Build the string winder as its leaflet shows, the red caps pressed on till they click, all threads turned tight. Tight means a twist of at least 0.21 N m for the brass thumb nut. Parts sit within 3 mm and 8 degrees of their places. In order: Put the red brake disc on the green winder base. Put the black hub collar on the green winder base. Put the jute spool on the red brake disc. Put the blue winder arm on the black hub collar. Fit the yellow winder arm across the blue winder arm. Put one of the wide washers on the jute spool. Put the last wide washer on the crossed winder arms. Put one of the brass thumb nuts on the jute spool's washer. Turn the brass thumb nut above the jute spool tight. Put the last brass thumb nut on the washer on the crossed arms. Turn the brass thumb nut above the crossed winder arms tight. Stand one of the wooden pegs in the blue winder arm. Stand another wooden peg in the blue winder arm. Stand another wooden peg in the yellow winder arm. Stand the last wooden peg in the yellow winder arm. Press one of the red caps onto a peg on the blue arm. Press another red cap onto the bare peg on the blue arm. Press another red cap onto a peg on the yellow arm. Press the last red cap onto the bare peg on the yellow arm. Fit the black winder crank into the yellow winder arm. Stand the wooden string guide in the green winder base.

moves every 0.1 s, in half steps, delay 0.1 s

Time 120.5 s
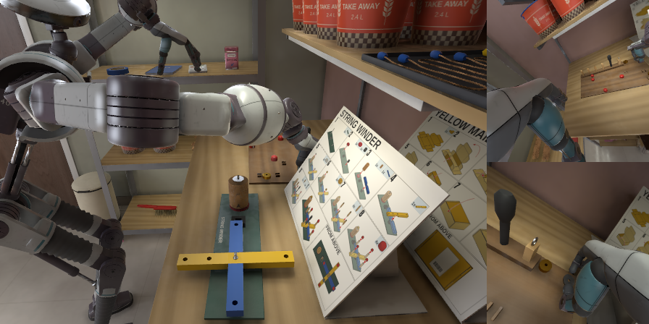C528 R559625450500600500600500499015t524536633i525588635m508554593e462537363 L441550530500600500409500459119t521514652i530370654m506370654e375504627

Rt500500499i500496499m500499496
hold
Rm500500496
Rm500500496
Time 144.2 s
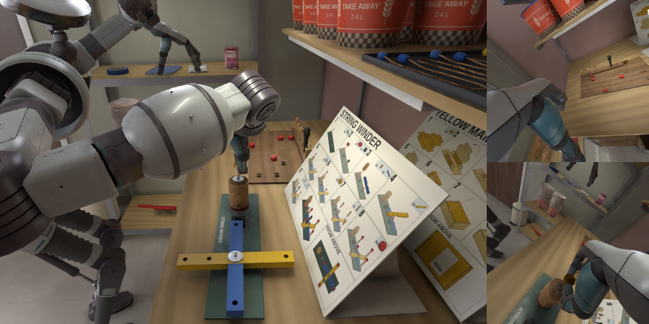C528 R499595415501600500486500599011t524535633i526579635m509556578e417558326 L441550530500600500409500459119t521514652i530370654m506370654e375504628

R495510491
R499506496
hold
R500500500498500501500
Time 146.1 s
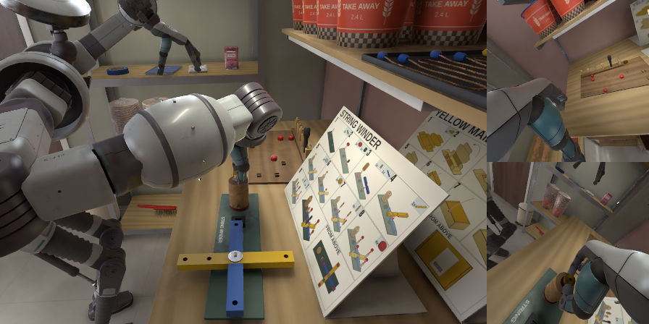C528 R499600414500600500483500599011t524535633i526578635m509556578e417557326 L441550530500600500409500459119t521514652i530370654m506370654e375504627

hold
hold
hold
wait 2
R500500500500520500500
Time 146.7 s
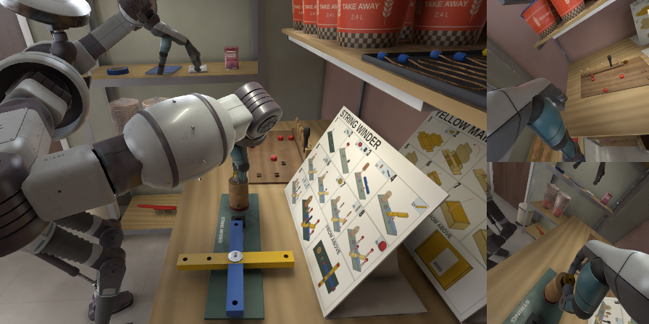C528 R499600414500600500483500599011t524535633i526578635m509556578e417557326 L441550530500600500409500459119t521514652i530370654m506370654e375504627

R500500500500540500500
R500500500502556499500
R500500497502566499500
R500500497502572499500
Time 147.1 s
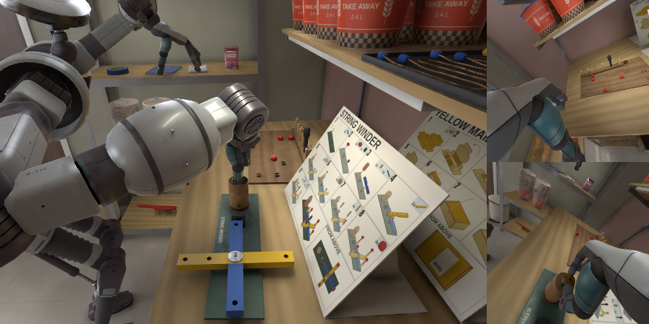C528 R499600413499600500521500598011t524535633i526578635m509556578e408565323 L441550530500600500409500459119t521514652i530370654m506370654e375504627

R502500499500572500500e449530486
R500500500500572500500
R499500498500572497500
R499498498500572497500
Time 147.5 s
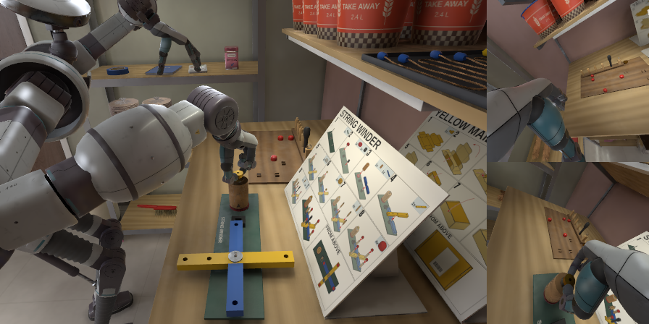C528 R499600412499600500568501574011t524535633i526578635m509556578e399570321 L441550530500600500409500459119t521514652i530370654m506370654e375504627

R499500498500570500500
R500500500500570500500
R500498500499572498500e509484498
R499498498499572498500
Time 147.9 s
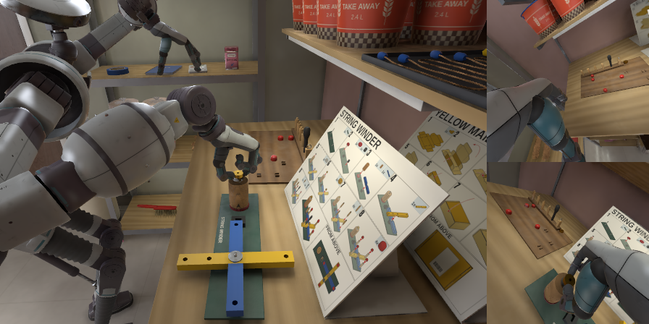C528 R499600412499600501595500530011t524535633i526578635m509556578e398570320 L441550530500600500409500459119t521514652i530370654m506370654e375504627

R500500500499572498500
R500498500498572501500
R498498501498572501500
R500500500498572501500
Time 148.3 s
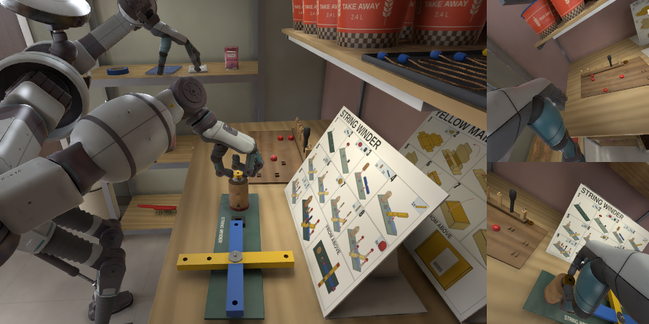C528 R498600412500600502598500478011t524535633i526578635m509556578e406564322 L441550530500600500409500459119t521514652i530370654m506370654e375504627

R500500500498570501500
R500498500497570502500
R500500500497572502500
R500500500497572502500
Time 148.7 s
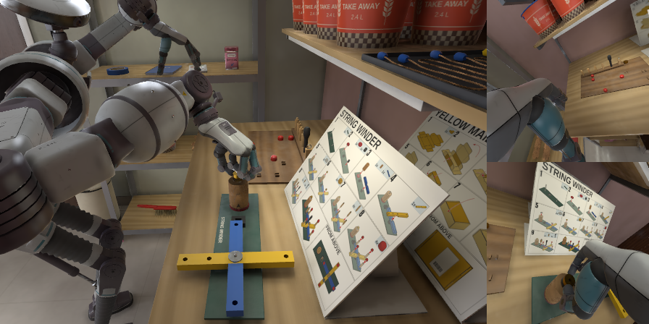C528 R498600412501600502574500432011t524535633i526578635m509556578e421553328 L441550530500600500409500459119t521514652i530370654m506370654e375504627

R500498500498570504500
R500498500498556504500
R500500500498542504500
R500500500498530504500
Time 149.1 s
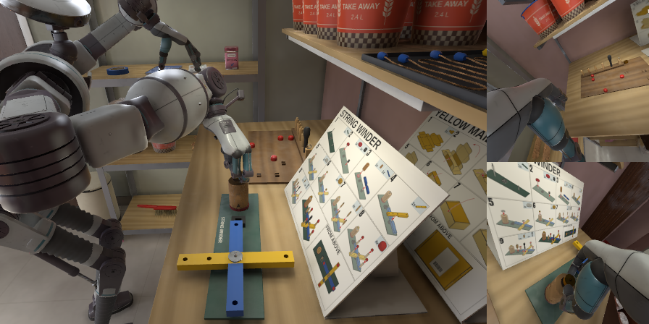C528 R498600412501600501540500408011t523535633i526578635m509556578e433543335 L441550530500600500409500459119t521514652i530370654m506370654e375504627

hold
Rt502507497
hold
hold
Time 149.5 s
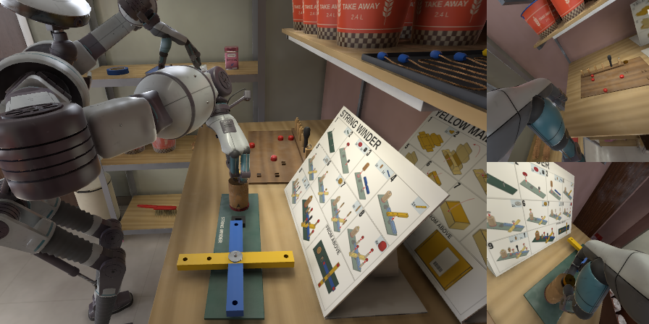C528 R497600412501600501534500406011t524535633i526578635m509556578e435542337 L441550530500600500409500459119t521514652i530370654m506370654e375504627

Rt500504499i500497499m500500501
Rt500499500i500503500m500500502
Rt499497500i501505500m500500503
Rt495498500i506503500m500500504
Rt489500500i511499500
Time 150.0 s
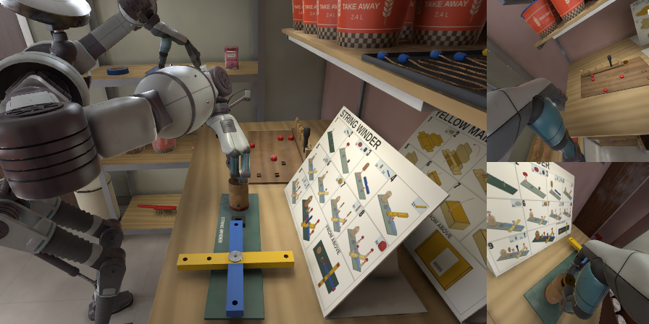C528 R498600412501600500534500406015t523533634i527581635m509556580e435542337 L441550530500600500409500459119t521514652i530370654m506370654e375504627

Rt485504500i514495500m500500503
Rt488506500i510494500
Rt495507499i504493499m500500502
Rt502508499i498492498
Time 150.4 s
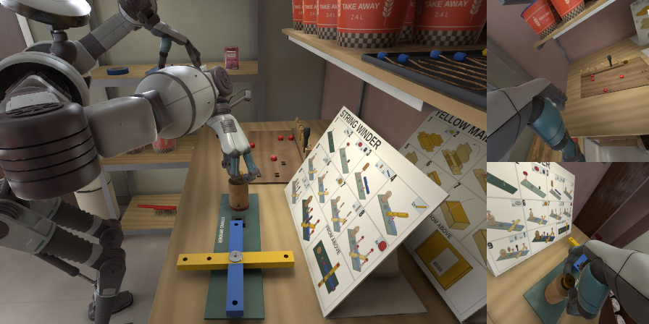C528 R498600412500600500534500406009t508537634i541577635m509556584e435542337 L441550530500600500409500459119t521514652i530370654m506370654e375504627

Rt506509498i495491497
Rt506506499i495494498m500500501
Rt507505499
Rt507504499i495496498
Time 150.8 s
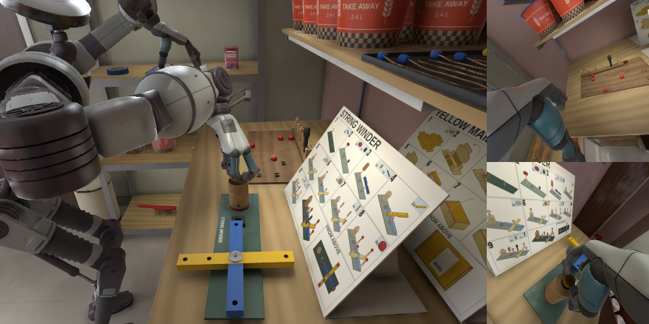C528 R497600412500600500534500406003t510541634i539572635m509556585e435541337 L441550530500600500409500459119t521514652i530370654m506370654e375504627

Rt508504498i495496498
Rt509504497i494497497
Rt510504497i494497497m500500501
Rt510505497i494496497
